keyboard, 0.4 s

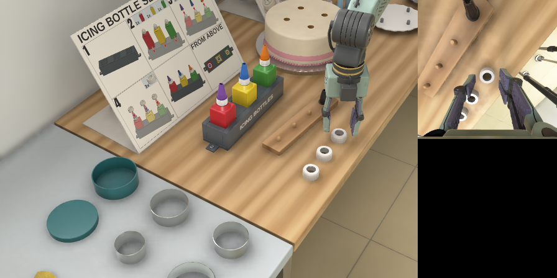R 253 826 961, 0 100 0, 100 0 -6, 48. Base. Camera 869, -4 66 75, 100 5 0

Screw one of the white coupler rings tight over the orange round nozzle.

> f20
